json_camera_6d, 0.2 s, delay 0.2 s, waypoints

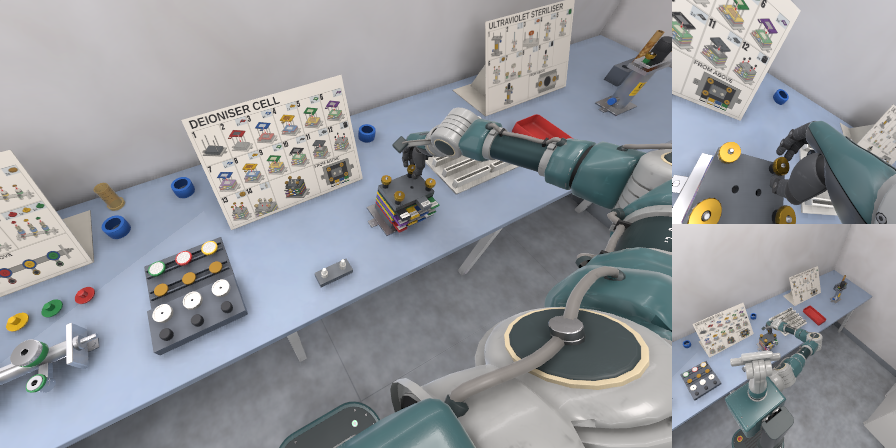R 200 -146 807, 2 56 83, -18 -81 56, 30, tips 15 24 124, 24 69 126, 6 69 125, -10 41 66, -21 39 60. Base. Head -27 55. Camera 713, 0 -57 -82
{"arm": {"position": [0.200, -0.146, 0.807], "rotation": [-0.983, 0.163, -0.085, -0.182, -0.809, 0.558], "gripper": 0.030, "thumb": [0.015, 0.024, 0.124], "index": [0.024, 0.069, 0.126], "middle": [0.006, 0.069, 0.125], "ring": [-0.010, 0.041, 0.066], "little": [-0.021, 0.039, 0.060]}, "base": [0.000, 0.000, 0.000], "head": [-0.468, 0.961]}

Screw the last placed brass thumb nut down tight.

{"arm": {"position": [0.201, -0.147, 0.808], "rotation": [-0.917, 0.335, -0.216, -0.399, -0.759, 0.514], "gripper": 0.030, "thumb": [0.014, 0.024, 0.124], "index": [0.024, 0.070, 0.126], "middle": [0.006, 0.071, 0.125], "ring": [-0.010, 0.040, 0.066], "little": [-0.021, 0.039, 0.059]}, "base": [0.000, 0.000, 0.001], "head": [-0.467, 0.960]}
